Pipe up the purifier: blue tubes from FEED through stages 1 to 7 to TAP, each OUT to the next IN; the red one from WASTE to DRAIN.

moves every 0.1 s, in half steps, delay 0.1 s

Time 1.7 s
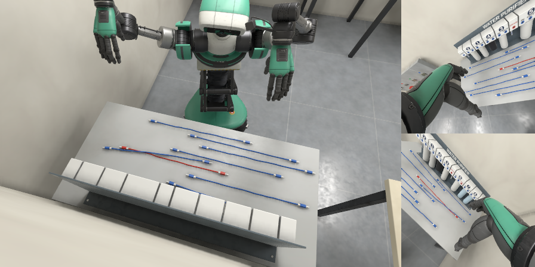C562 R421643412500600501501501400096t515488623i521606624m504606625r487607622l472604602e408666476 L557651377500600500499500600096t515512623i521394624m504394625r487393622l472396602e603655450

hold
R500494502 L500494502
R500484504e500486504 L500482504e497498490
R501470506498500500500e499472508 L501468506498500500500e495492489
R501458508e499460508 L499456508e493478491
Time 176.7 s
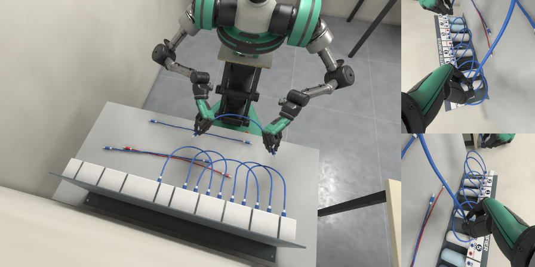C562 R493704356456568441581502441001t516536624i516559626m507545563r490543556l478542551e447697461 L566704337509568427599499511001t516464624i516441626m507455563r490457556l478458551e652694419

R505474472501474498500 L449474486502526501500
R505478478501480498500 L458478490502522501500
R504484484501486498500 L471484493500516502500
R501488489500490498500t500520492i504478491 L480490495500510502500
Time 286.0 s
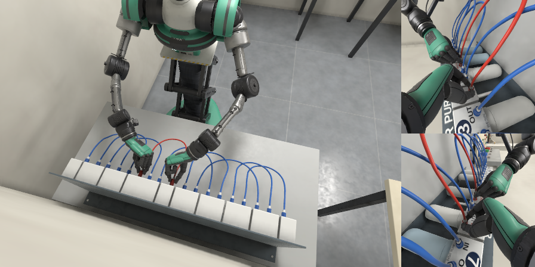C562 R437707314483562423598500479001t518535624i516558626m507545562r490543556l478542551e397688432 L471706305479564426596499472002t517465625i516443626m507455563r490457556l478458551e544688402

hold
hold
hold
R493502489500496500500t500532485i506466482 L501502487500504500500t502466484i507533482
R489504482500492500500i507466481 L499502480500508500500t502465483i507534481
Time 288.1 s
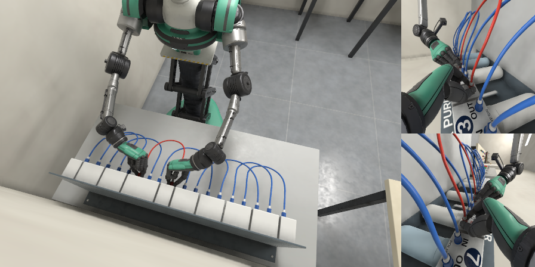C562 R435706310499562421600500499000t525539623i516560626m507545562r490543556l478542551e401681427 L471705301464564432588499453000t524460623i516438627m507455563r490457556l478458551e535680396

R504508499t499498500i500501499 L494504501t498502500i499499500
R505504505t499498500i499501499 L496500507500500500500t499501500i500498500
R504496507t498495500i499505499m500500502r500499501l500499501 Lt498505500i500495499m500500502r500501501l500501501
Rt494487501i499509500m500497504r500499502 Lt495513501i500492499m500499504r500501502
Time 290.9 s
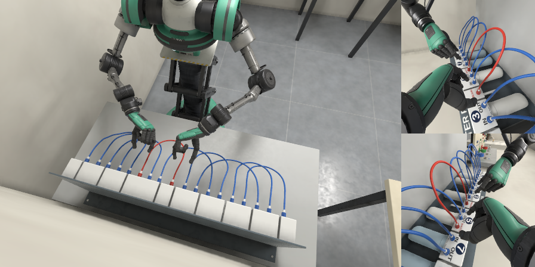C562 R437696339479555419597500475038t515510625i515584626m507543574r490540566l479539559e382697449 L483695326479555419597500475040t515491624i515415625m506457574r490460566l478461560e569692418

R483482581t500482499i500517499 L555482562t500518499i500484499e572470548
R487486569502500500500t500486498i500513498 L547486554i500489498
R490490550504500499500 L534490539502500500500
R494494533 L523494525
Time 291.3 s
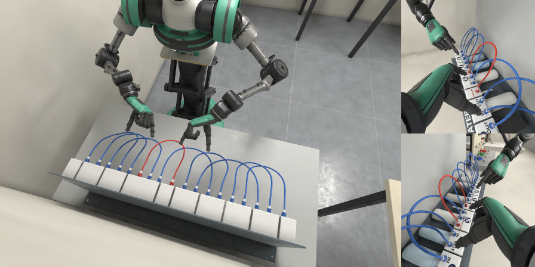C562 R434693354479556420597500475069t515490624i515605624m507543574r490540566l479539559e375698458 L493692339479556420597500475070t515511623i515396624m506457574r490460566l478461560e582686427

R496498516 L511498512
L503500503502500500500
hold
hold
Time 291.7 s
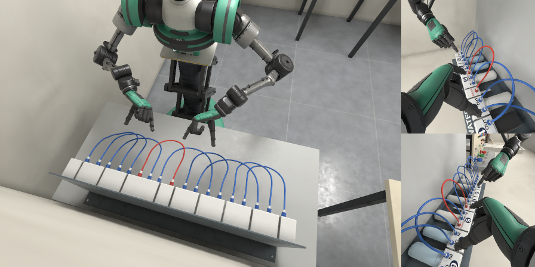C562 R434692357479557421597500475071t515488623i515604624m507543574r490540566l479539559e374698459 L495691341479557421597500475071t515512623i515395624m506457574r490460566l478461560e583685428

hold
hold
hold
hold
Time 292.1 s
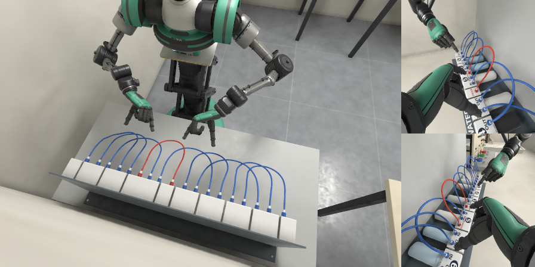C562 R434692357479557421597500475071t515488623i515604624m507543574r490540566l479539559e374698459 L495691341479557421597500475071t515512623i515395624m506457574r490460566l478461560e583685428

hold
hold
hold
hold
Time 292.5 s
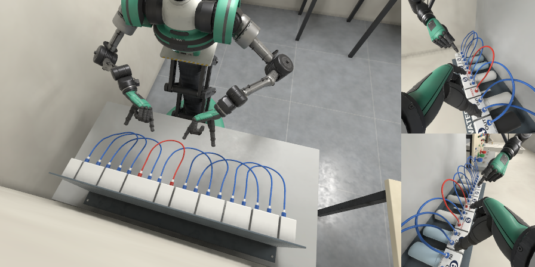C562 R434692357479557421597500475071t515488623i515604624m507543574r490540566l479539559e374698459 L495691341479557421597500475071t515512623i515395624m506457574r490460566l478461560e583685428

hold
hold
hold
hold
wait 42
done
